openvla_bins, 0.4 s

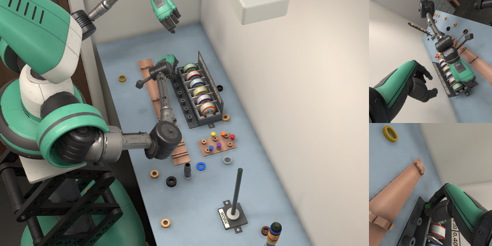R -47 -194 2001, 45 34 83, -32 -80 51, 1, tips 16 35 124, 16 57 126, 5 44 107, -11 43 56, -22 42 51. L -50 -352 1822, 39 45 80, -30 -76 57, 16, tips 15 -25 124, 15 -68 126, 6 -44 74, -10 -40 66, -21 -39 60. Base. Camera 1540, 0 -60 -80

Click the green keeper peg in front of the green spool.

128 128 128 128 128 128 0 128 128 128 127 131 130 128 129 130 128 128 128 128 128 128 128 128 128 128 128 128 41 128 128 128 128 128 128 128 128 128 128 128 128 128 128 128 128 128 128
